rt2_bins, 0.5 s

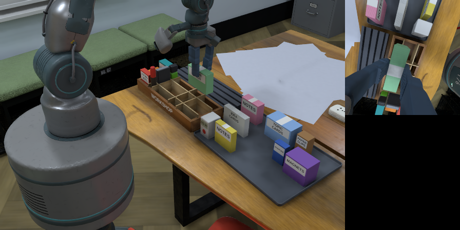R 442 -161 935, -1 0 -100, -93 36 1, 30. Base. Camera -513 -756 1556, 66 48 -58, 57 -82 -3

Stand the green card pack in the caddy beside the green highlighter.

0 166 199 110 128 128 128 180 128 128 128
